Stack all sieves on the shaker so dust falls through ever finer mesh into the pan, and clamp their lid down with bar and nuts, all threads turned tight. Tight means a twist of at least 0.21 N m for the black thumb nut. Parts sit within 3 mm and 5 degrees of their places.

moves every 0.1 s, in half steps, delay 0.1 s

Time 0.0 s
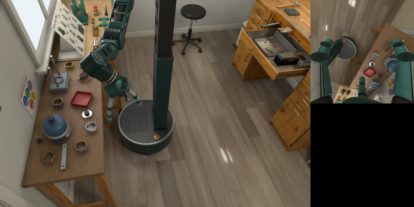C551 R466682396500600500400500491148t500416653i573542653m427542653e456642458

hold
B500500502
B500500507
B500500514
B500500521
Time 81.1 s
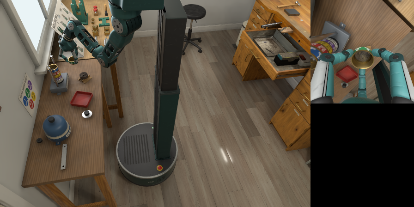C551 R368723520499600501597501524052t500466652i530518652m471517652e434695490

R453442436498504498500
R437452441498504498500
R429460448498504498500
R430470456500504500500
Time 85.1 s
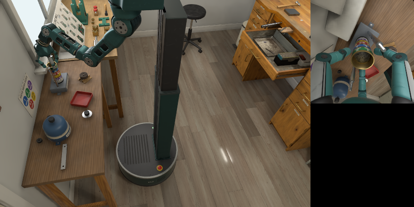C551 R344720501501600500598499518069t500457652i537521652m463521652e418688483

R500490500
R500476500
R500462498
R502454496500498500500
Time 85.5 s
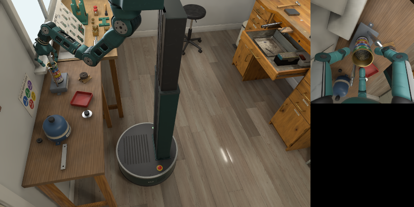C551 R344716501501600500598499518071t500456652i538522652m462522652e418687483

R507460482500494500500
R516474461500486500500
R525488439500478500500
R532494418500474500500
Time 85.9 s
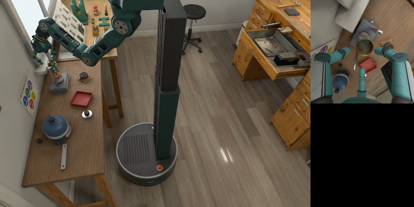C551 R348709493500600500596500528071t500456652i538522652m462522652e417687481

R541502414500472498500
R550508421500470498500
R559516437500468500500
R567526450500466500500
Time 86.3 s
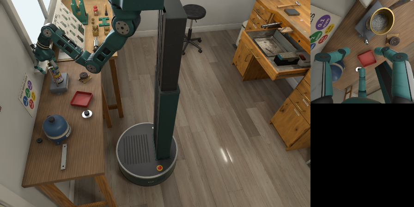C551 R358710476500600501587500549071t500456652i538522652m462522652e424694473

R572534460498466498500
R570538462498466498500
R564540461498464498500
R556542457500464498500
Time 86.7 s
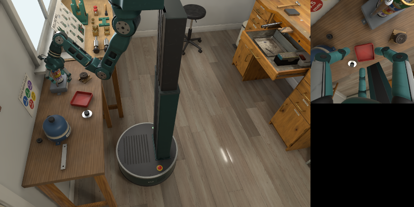C551 R373718467500600501571500570071t500456652i538522652m462522652e437701470

R550542453500466498500
R547544451498466498500
R548544453498464498500
R550544453498464500500
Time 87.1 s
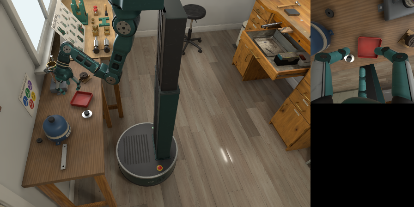C551 R384728457500600501550499586071t500456652i538522652m462522652e448706466

R552544453498466500500
R552544453500466500500
R550542453500466500500
R548540455498468498500
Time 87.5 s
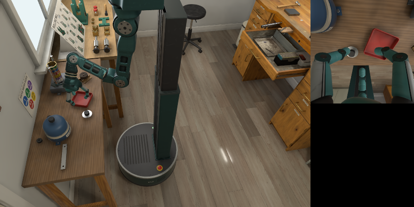C551 R396737447500600501526499597071t500456652i538522652m462522652e460708463

R542536464498472498500
R531526472500480500500
R519516481500486500500
R509510489498492500500
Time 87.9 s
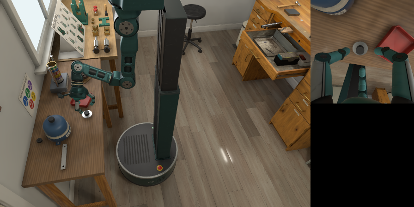C551 R402743440500600501510499599071t500456652i538522652m462522652e465708463

R504504496
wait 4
R500500500
hold
hold
R500512500t500505500i496497500m505497500
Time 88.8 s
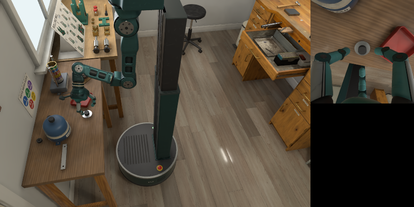C551 R403744439500600500508500600071t500456652i538522652m462522652e467709463

R500526500t500511500i491495500m509495500
R502538500t500512500i490494500m510494500
R500546500t500510500i490494500m510494500
R500542500t500503499i495497499m505497499
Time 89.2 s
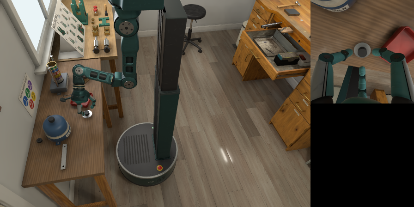C551 R403749439500600500508500600054t500466652i531518652m469518652e468709463

R500532500t500501500i499500500m501500500
R500518500t500501500i499499500m501499500
R500508500t500506499i493496498m507496498
Rt500501500i499500500m501499500
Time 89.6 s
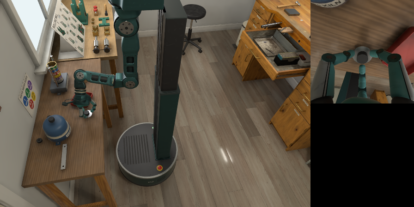C551 R403756439500600500508500600043t500470652i526515652m474515652e470709463

Rt500502499i497498499m503498499
Rt500498501i502501501m498501501
Rt500499501
Rt500500501i500500501m500500501
Rt500504500i497498501m503498501
Rt500505500
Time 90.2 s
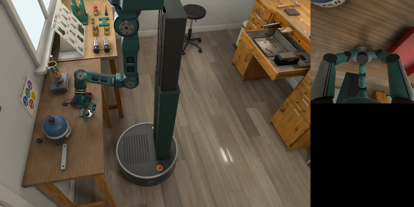C551 R403756439500600500508500600038t500473652i523514652m477513652e470709463

Rt500505500i496498500m504498500
Rt500505500i495497500m505497500
Rt500505500m505497500
Rt500505500i496497500m505497500
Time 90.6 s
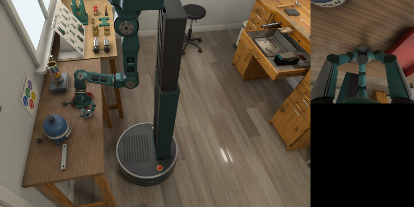C551 R403756439500600500508500600027t500478653i519511653m481511653e470709463

Rt500503499i496498498m504498498
Rt500507496i490494494m510494494
Rt500512494i484491491m516491491
R500498500t500513494i483490491m516491491
R500484500
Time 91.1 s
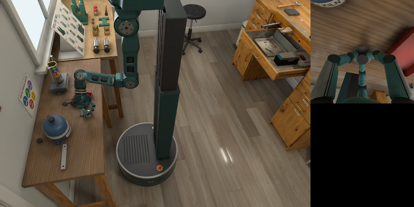C551 R403756439500600500508500600025t500479652i518511652m483510652e470709463

R498466502
R491448511500504502500
R479436525500508502500
R464434544498514502500
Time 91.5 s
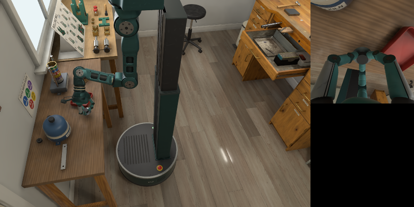C551 R402748441499600500510500599024t500480652i518510652m483510652e466709463

R449436561498520504500
R444442571498522506500
R442446575496522506500
R442448577496522506500
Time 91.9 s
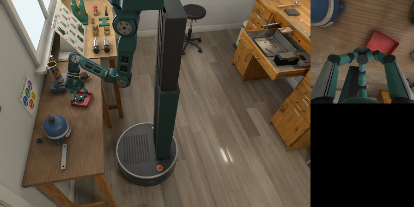C551 R392736452496600498522503597024t500480652i518510652m483510652e458708465

R442452575498522506500
R440454577498522506500
R440452577496520504500
R446448577496520504500
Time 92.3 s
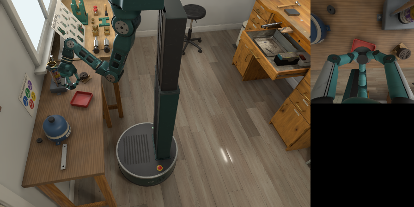C551 R379725469491599496538507592024t500480652i518510652m483510652e445704472

R448446577496518504500
R448446579498516504500
R446448577500514502500
R436454572500508498500
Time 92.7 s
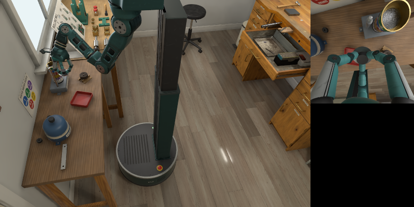C551 R366712489487599495551511585024t500480652i518510652m483510652e429694485

R427462564502502494500
R428470548506492492500
R435478528507486490500
R450490507507482488500
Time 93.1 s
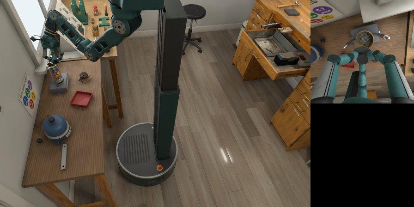C551 R353705500492600496552508585024t500480652i518510652m483510652e417683492

R468502496507484490500
R484520493506488496500
R494532496
R500528500500498500500
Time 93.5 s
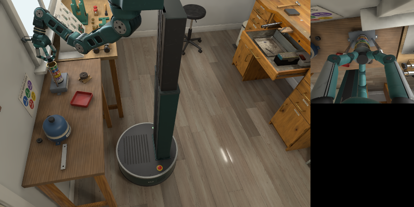C551 R345707501500600500542500591024t500480652i518510652m483510652e408674492

R500516500
R500506500
hold
hold
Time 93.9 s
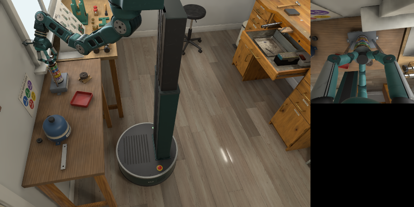C551 R345710501500600500541500591024t500480652i518510652m483510652e409674492

hold
hold
R500508500
R500514500500500502500
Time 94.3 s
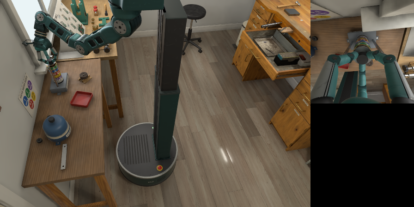C551 R345710501500600500541500591024t500480652i518510652m483510652e409675492

R500516500
R502512500
R502508498
R500504500
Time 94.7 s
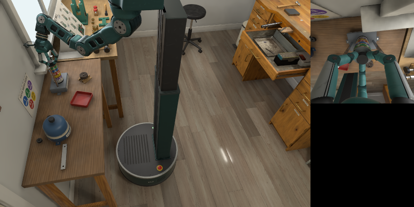C551 R345713501499600500541501591024t500480652i518510652m483510652e410676491

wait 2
R500502500t500510496i488492494m512493494
Rt500503498i496497498m504498498
Rt500499500i501500500m499500500
Rt500499500i501501500
Rt500498500i501501500m499501500
Rt500498500i502501500m498501500
Rt500494500i505503500m494503500
Rt500493500i507504500m491505500
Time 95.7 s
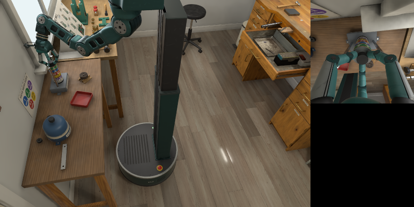C551 R345714501499600500541500591030t500476652i521512652m481511652e410676491

Ri508505500m491505500
Rm492504500
R500498500i505503500
R500486500i500500501m500500501
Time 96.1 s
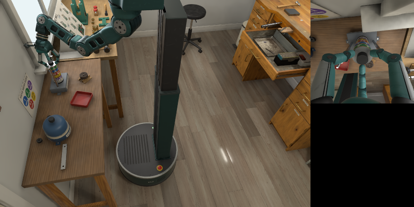C551 R345714501499600500541500591047t500470652i528516652m471517652e410676491

R500470500i498499500m503498500
R500464500i497498500m503498500
R500468500
R500482500
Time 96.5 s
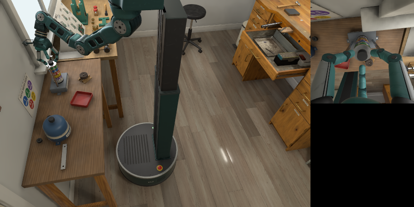C551 R345709501499600500541501591046t500470652i528516653m473516652e409675492

hold
hold
hold
Rt500497501i502501501m498501501
Rt500484504i513508504m487507504
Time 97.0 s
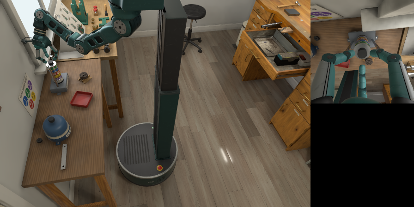C551 R345707501499600500541501591045t500470652i527515652m473515652e408674492

Rt500469504i530517504m471517504
Rt500457501i536521501m464521501
Rt500462497i534520496m466520497
Rm478512495
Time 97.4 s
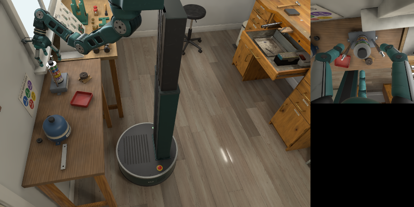C551 R345707501499600500541501591117t500432656i557533657m443533657e408674492

Rt500489497
hold
hold
hold
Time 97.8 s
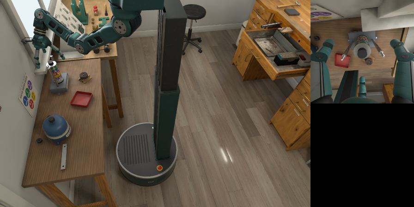C551 R345707501499600500541501591148t500415653i573542653m427542652e408674492

R501498484t500511500i495497500m505497500
R504494464500502502500t500513500i491495500m510494500
R509494437i490494499m511494500
R512494417498500502500t500507499i491495499m510494500
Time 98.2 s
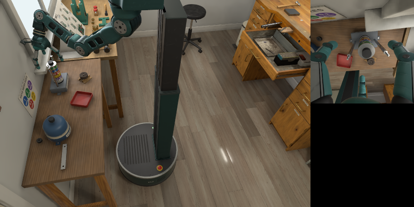C551 R345706496498600500542501591134t500426653i566538653m434538653e409675490

R515496405498500502500t500505500i490494500m510494500
R519500399500500502500t500505500i489494500m511494500
R523506399t500505500i489494500m511494500
R525512401500498500500t500507500i489494500m511494500
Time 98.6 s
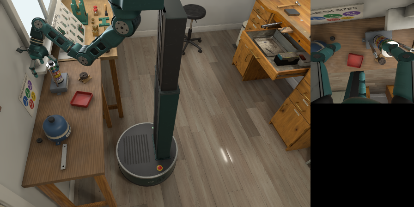C551 R349705475496600500542502591110t500433653i554531652m447531652e412683479

R527516400500496500500t500508500i489494500m511494500
R527518402500496498500t500508500i489494500m511494500
R527520400498496498500t500509500i489494496m510494495
R527522402500496500500t500509500i490494491m510494490
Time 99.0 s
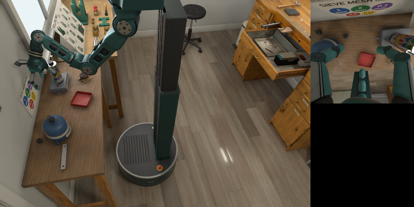C551 R355709450497600500540501592081t500444653i539523652m461522652e418690465

R529522402500496500500t500509500i489494486m510494485
R529522402500496500500t500510498i496498493m504498493
R529524404500496498500t500512492i497498493m504498493
R529524404t500512489i498499496m502499497
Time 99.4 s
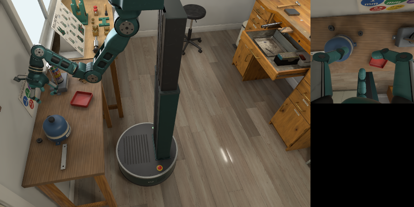C551 R362714429497600501537500593058t500457650i530517640m470517639e424694455

R529526404500496500500t500511486
R529524404500496500500t500507496i497498498m503498498
R531526404498496498500t500498501i500500499m499500500
R533530406t500500499
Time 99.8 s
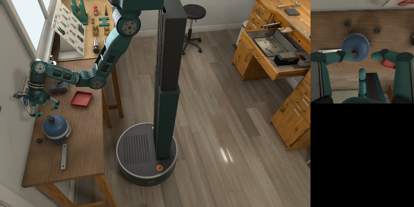C551 R367719410498600501535500594047t500467640i527516636m473515636e427695448

R533532408500496500500t500501498i499499499m501499499
R535534408500496500500t500504499i495497498m505497498
R537540412t500501498i501500501m499500500
R540548418498498500500m498501501
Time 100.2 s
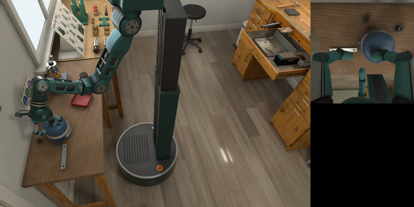C551 R376728388499600501533499595043t500468639i525514635m475514635e433695438

R540550426498496498500
R538550432t500500499
R529540448
R522530465
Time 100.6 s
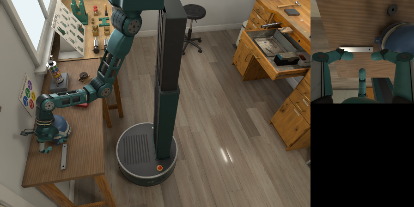C551 R384738374500600501531499595047t500468637i528516637m472516636e436695434

R513518479
R507508490
hold
hold
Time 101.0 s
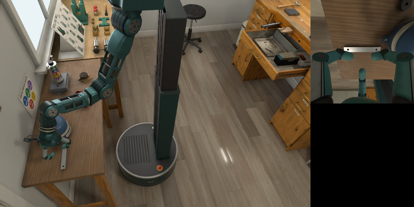C551 R386741370500600500531500595048t500468637i528516637m472516636e438695432

hold
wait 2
R500514500
R500530500
R500552500
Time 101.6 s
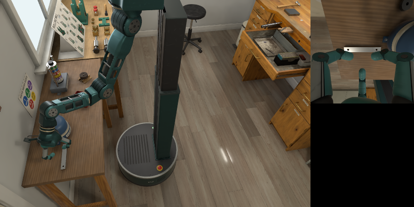C551 R386743370500600500531500595048t500468637i528516637m472516636e439696432

R500568500
R500568500
R500558500
R500546500
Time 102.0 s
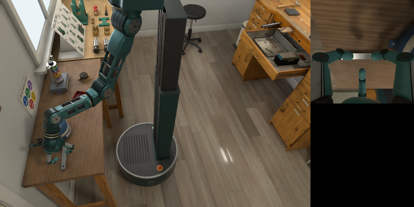C551 R386757370500600501531499595048t500468637i528516637m472516636e439696432

R500532500
R500518500
R500510500
hold
